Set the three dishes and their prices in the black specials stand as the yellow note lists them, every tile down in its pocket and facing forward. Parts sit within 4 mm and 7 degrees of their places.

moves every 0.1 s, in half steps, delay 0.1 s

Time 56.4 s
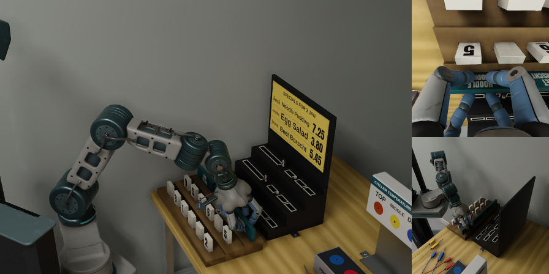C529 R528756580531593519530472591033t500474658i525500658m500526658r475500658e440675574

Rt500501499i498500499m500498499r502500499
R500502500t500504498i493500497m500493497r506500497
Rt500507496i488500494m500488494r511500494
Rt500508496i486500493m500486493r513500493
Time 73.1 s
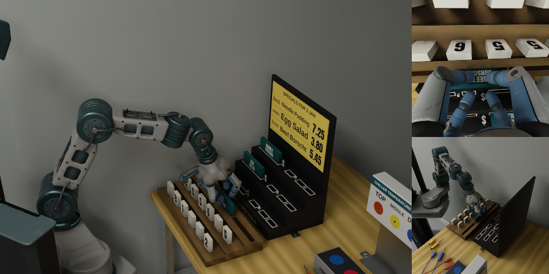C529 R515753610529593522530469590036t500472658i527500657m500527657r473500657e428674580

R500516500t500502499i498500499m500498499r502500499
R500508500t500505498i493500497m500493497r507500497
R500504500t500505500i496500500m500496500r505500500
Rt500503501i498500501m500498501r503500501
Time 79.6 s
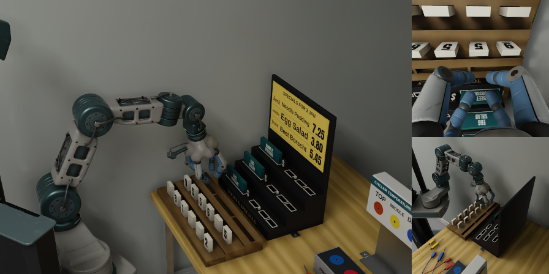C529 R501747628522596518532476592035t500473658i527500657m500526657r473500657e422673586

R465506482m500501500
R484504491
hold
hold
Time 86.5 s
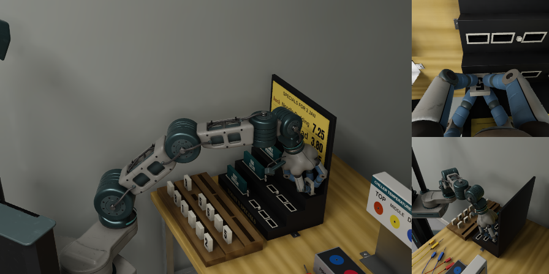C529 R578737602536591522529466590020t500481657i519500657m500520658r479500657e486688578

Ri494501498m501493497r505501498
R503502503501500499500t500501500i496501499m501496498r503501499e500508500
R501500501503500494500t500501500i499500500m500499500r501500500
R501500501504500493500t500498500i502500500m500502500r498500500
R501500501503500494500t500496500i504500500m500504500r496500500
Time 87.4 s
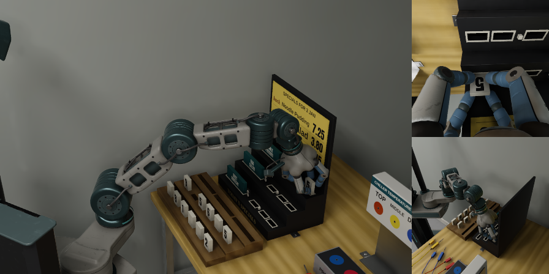C529 R578737602539589524528463589036t500473657i527500657m500528658r472500657e484688578

Rm500499500r501500500
hold
R499500499
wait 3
R500492500
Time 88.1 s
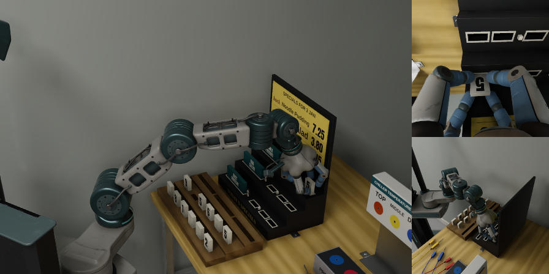C529 R578737602539589524528463589036t500473657i528500657m500528658r472500657e484688578

R499482499
R493466496
R486450495499500501500
R471432487
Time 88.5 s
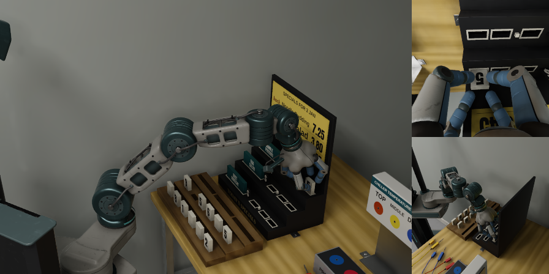C529 R577732602539589524528464589036t500473657i528500657m500528658r472500657e484687578

R454422480497500503500
R433424470499500504500
R417434463499498507500
R401452454498498509500
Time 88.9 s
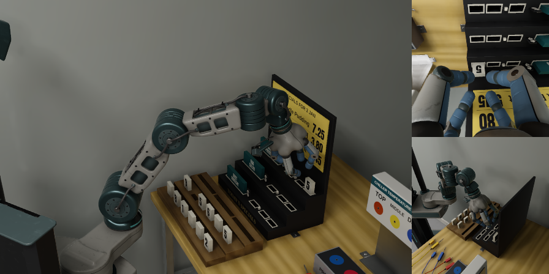C529 R569718598539590522529465589036t500473657i528500657m500528658r472500657e479678574

R389470447498498509500
R382486446498498509500
R381500444498500509500
R384512444496500507500
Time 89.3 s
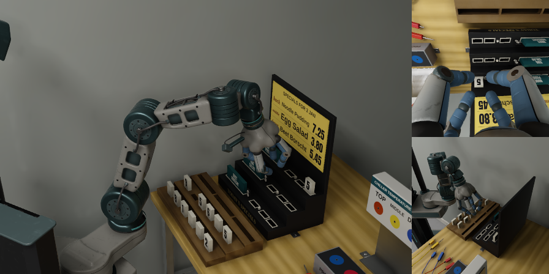C529 R544710586534592521529468590036t500473657i528500657m500528658r472500657e463669570

R385524445495498506500
R389542447495498506500
R398560449495500506500
R410580454495500503500
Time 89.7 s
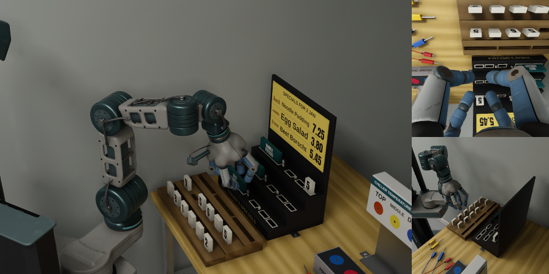C529 R521717574532593519530471591036t500473657i528500657m500528658r472500657e441666576

R423596457493500502500e421506555
R439604464493502502500
R450602472492502503500
R469590480
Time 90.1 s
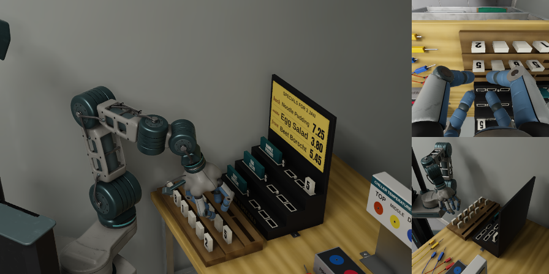C529 R506736566531594516530474592036t500473657i528500657m500528658r472500657e426668587

R481572488495500503500
R490548493
R496528499
R499514499
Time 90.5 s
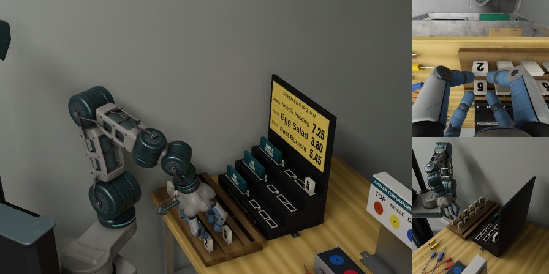C529 R503749564530594514530476592036t500473657i528500657m500528658r472500657e424668588

hold
R500500500
hold
hold
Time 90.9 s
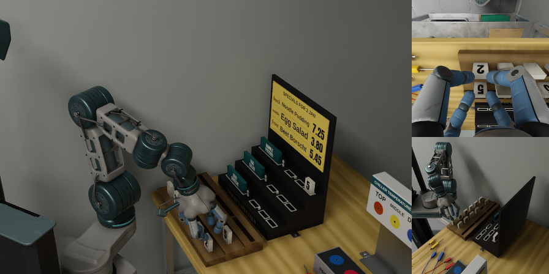C529 R502751564530594514531477592036t500473657i528500657m500528658r472500657e424668588

hold
R500510500
R500522500
R500532500
R500534500e506494484
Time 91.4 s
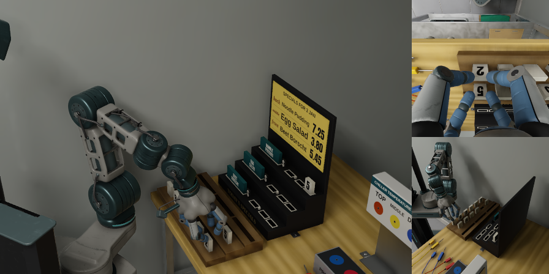C529 R502753564530594514531477592036t500473657i528500657m500528658r472500657e425668588

R500532500
R499526499t500505500i495500500m500494500r506500500
R500516500t500502500i499500499m500498499r502500499
R500508500t500503499i494500498m500493498r506500498
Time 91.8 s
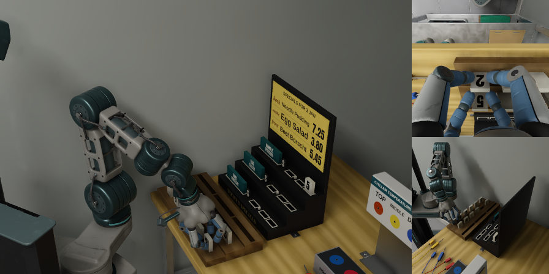C529 R502759564530594514531477592036t500473657i528500657m500527658r473500657e427667585

R500504500t500504500i496500500m500495500r504500500
Ri492500501m500497501r503500501
Rt500503501i498500501m500497501r502500501
Rt500500499i500500499m500498499r501500500
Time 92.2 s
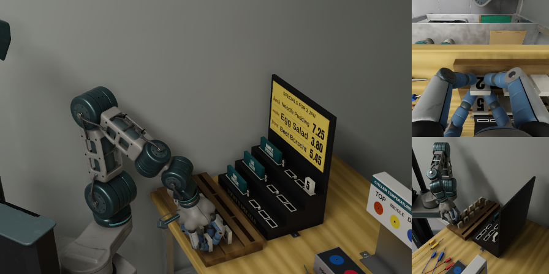C529 R502761564530594514531477592025t500478657i522500657m500521657r478500657e427667585

Rt500503498i496500497m500492496r506500497
Rt500506497i491500495m500489494r511500495
Rt500506497i490500495
R500492500r508500496
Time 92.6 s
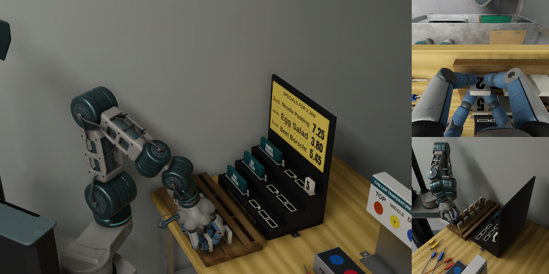C529 R502761564530594514531477592021t500479656i521500656m500519656r480500656e427667585

R501480501
R507460504
R517434508
R531412514
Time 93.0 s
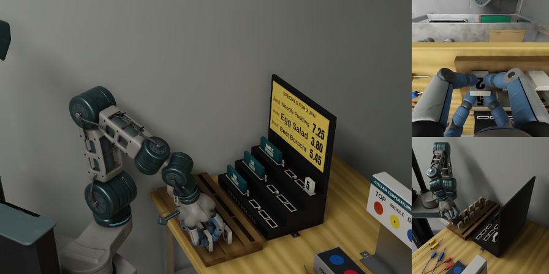C529 R503756564530594513531477592020t500480656i520500656m500518656r481500656e425667586

R545398519
R561404525
R575424533
R590450540503500497500
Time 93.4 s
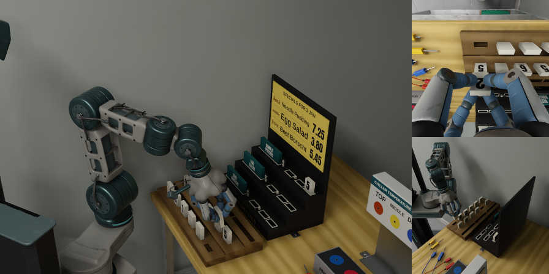C529 R512737568530595513531478592020t500480656i520500656m500518656r482500656e427667584

R600476550
R604492558503500497500
R604500567503500497500
R600502574503500494500
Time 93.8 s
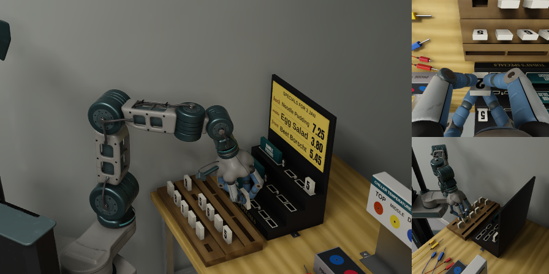C529 R531730578530594514531477592020t500480656i520500656m500518656r482500656e441667578

R596502581
R591502584
R588502584503500497500
R581504578503500494500e576534526
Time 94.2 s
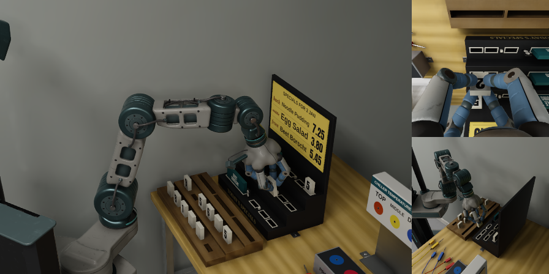C529 R551730594532594514531476592020t500480656i520500656m500518656r482500656e459670578

R572508567
R558510555
R550510537503500497500
R538510523i491499496m501493497r507499497
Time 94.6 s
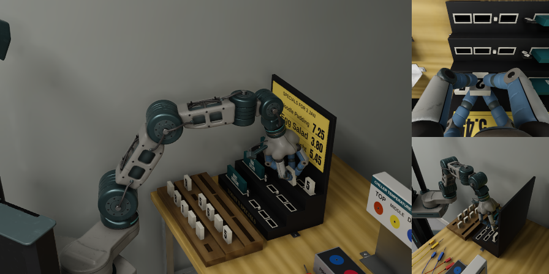C529 R566731608533593515530475592020t500480656i520500656m500518656r482500656e475677583

R525506514
R515504508
hold
Ri491499496m501492497r507499497
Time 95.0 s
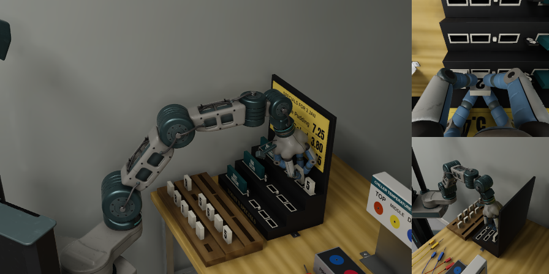C529 R572732612534593516530474592020t500480656i520500656m500518656r482500656e481680584

Ri491499496m501493497r507499497
Ri491499496m501492497r507499497
Rt500504498i492499496m501493497r506499497
R500502500499498501500t500503499i493499497m501495498r504499498
R500506500497498503500i494499497m501496498r503499498
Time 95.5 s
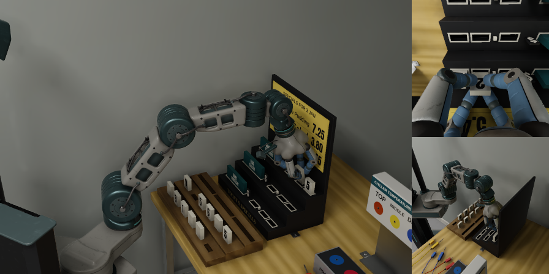C529 R572732612534593516530473592020t500480656i520500656m500518656r482500656e481680584

R501510501i495499498m501497499r502499499
R501510501t500502499i495499498m501497499r502499499
R501510501503500497500i495499498m501498499r502499499
R504510501504500493500i495499498m501498499r502499500
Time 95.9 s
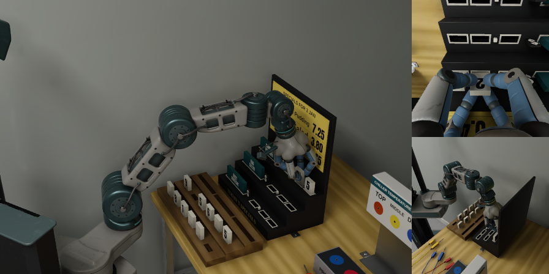C529 R572734612533593515529475592020t500479656i520500656m500519656r481500656e482681585

R503510503504500493500i495499498m501498499r502499500
R501510501504500493500i495499498m501497499r502499499
R503512500t500502500i496499498m501497499r502499499
R503512500500500497500t500501500i496499498m501497499r502499499
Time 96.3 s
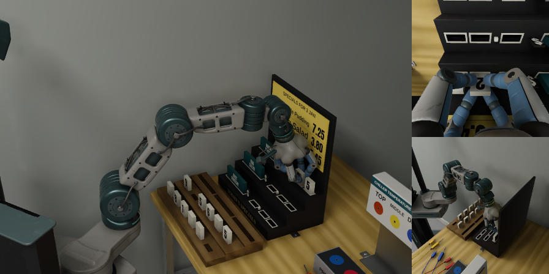C529 R573736613537591518528471591021t500479656i521500656m500520657r480500656e479680584

R501510501i496499498m501497499r502499499
R501506501i496499499m501497499r502499499
Ri496499499m501496499r503499499
Ri496499499m501496498r503499499
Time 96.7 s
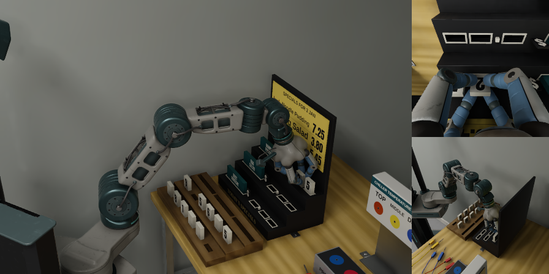C529 R573738613538591518528470591022t500479656i520500656m500520657r480500657e478680585

hold
R500504500501500499500i498499499m501497499r502499499
R500502500504500496500t500501500i499500500m500499500r501500500
R500500500504500493500t500499500i501500500m500501500r499500500
R500500500503500494500t500496500i503500500m500503500r497500500
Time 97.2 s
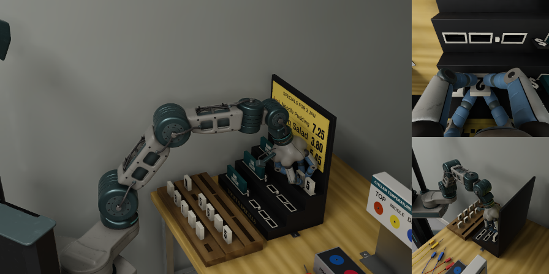C529 R573738613540590519527469591022t500479656i521500656m500520657r480500657e478679585

R500500500t500496500i504500500m500504500r496500500
hold
hold
Rt500499501m500503500r498500500
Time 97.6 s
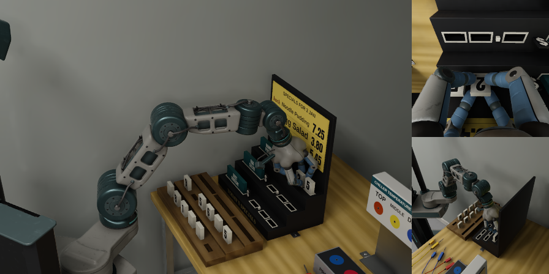C529 R574738612542589519527467591030t500475656i524500656m500524658r476500657e476679584

R499492501t500498501i502500501r498500500
R496478504i502500501r498500500
R488464508i502500501
R475454510499500501500t500499500m500501500
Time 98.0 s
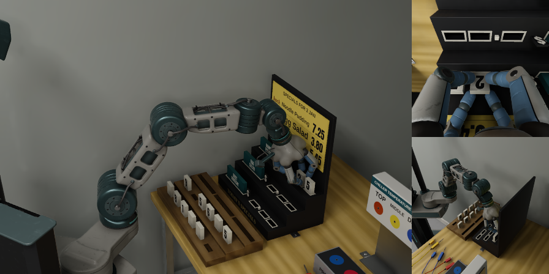C529 R573736613542589520527467591033t500474657i525500657m500526658r474500657e476678585

R460462512499500504500
R443480513499500507500
R423494514499500507500i501500500
R404498514498500509500
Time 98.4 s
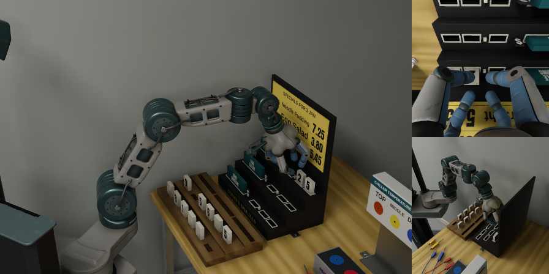C529 R565729615540590519528469591036t500473657i527500657m500527658r473500657e470675585

R389498513498498509500
R379500509498498509500
R370500507498500509500
R366500506498500509500
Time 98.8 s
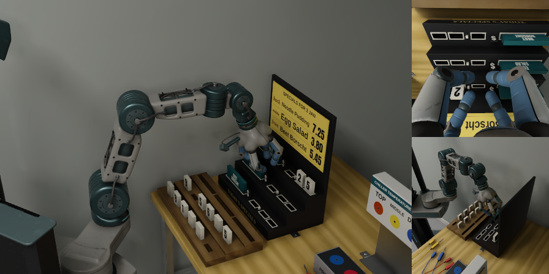C529 R543728618535592518528471591036t500473657i527500657m500527658r473500657e451670586

R366500506499500510500
R364502505500500508500
R367512502499500507500
R371528500499500507500
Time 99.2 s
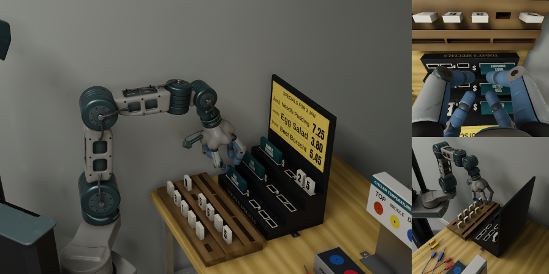C529 R514729619530593519530472591036t500473657i527500657m500527658r473500657e427666583

R382548497
R398564494e414504482
R415572493
R433570494
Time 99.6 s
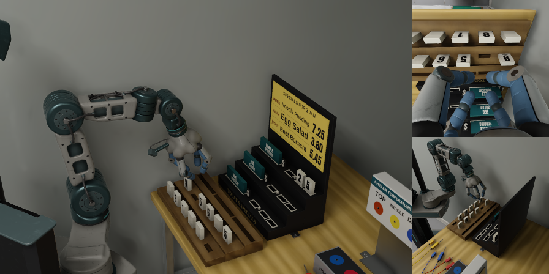C529 R492736619528594519530473591036t500473657i527500657m500527658r473500657e405667579

R454556491
R471536493501500501500
R483518495
R494508497
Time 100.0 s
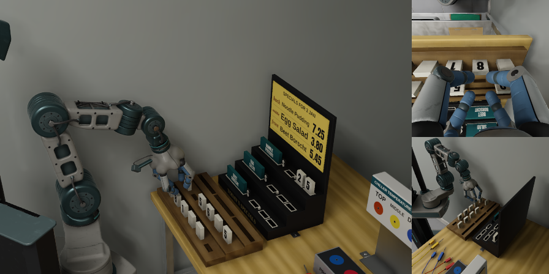C529 R478750617528594519531473591036t500473657i527500657m500527658r473500657e398668576

hold
hold
hold
R501510501
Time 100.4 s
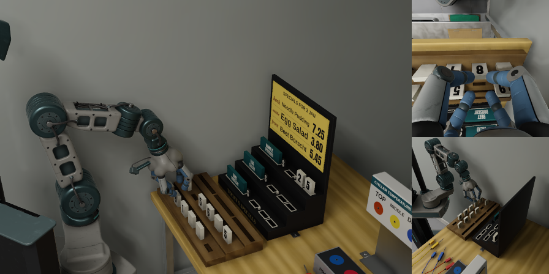C529 R478751617527594519531473591036t500473657i527500657m500527658r473500657e397668576

R501522501
R501530501
R500534500
R500532500
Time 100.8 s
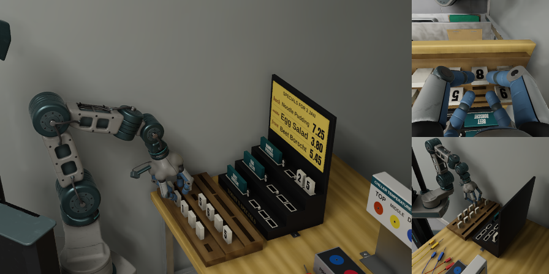C529 R478756617527594519531473591036t500473657i527500657m500527658r473500657e399667577

R500526500t500505500i495500500m500494500r505500500
R500516500t500502500i499500500m500498499r501500500
R500508500t500504499i494500498m500493498r506500498
Rt500504500i496500500m500495500r504500500
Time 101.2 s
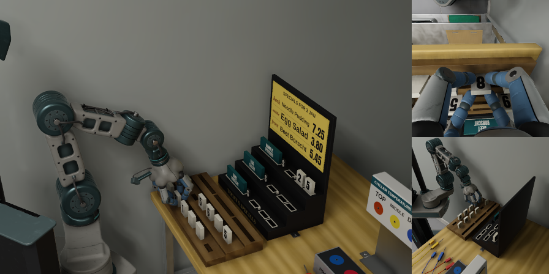C529 R478760617527594519531473591030t500476657i525500657m500524657r475500657e401667578

Rm500497501
Rt500501501i500500501m500500501r502500501
Rt500501499i498500499m500497498r502500499
Rt500504498i493500497m500492496r506500497
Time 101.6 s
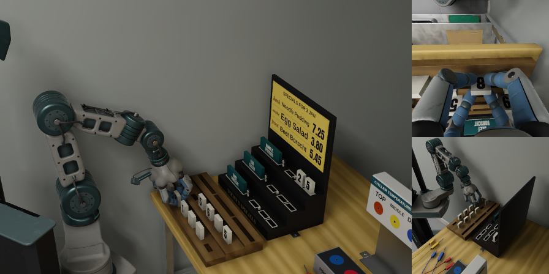C529 R478760617527594519531473591024t500478658i522500657m500522658r478500657e401667578

Rt500507496i489500494m500488494r511500494
Ri490500495m500490495r509500495
R500496500r508500496
R500490500
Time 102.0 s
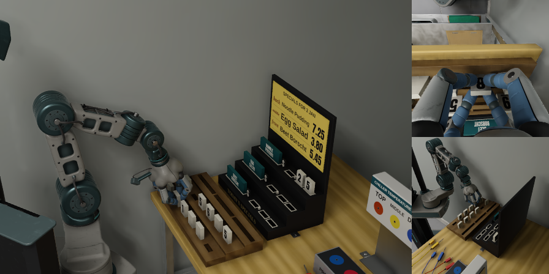C529 R478760617527594519531473591020t500480656i520500656m500519656r481500656e401667578

R504478501
R510466501
R521450500
R535436497499500501500
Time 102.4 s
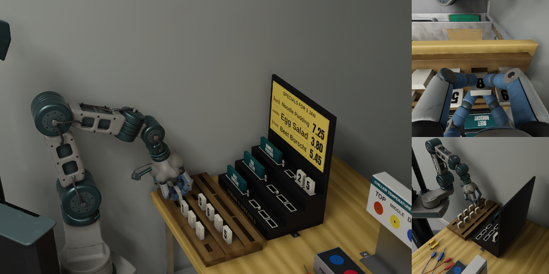C529 R479755617527594519531473591019t500480656i520500656m500518656r481500655e400667577

R556432491
R573434488
R591446482
R606458477499500501500
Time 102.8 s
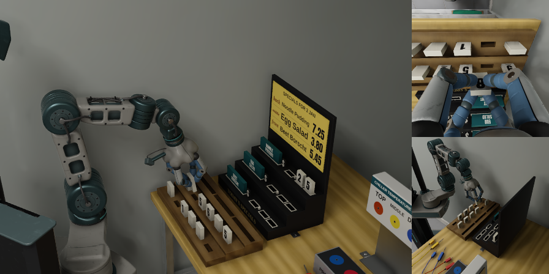C529 R491741615527595518531474591019t500480656i520500656m500518655r482500655e405667579

R618476477
R623492476500500503500
R622502478
R621508479m501493497r506499497
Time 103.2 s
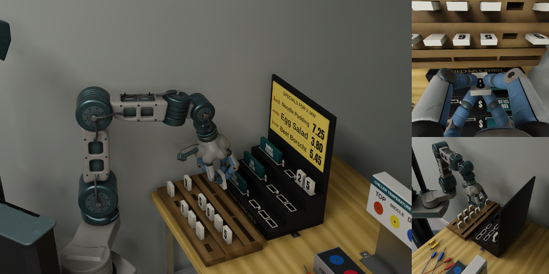C529 R516737610524595517531475592019t500480656i520500656m500518655r482500655e427666583

R619512484500500500500e616522505
R617514487
R609516490500500500500
R597514493500500500500
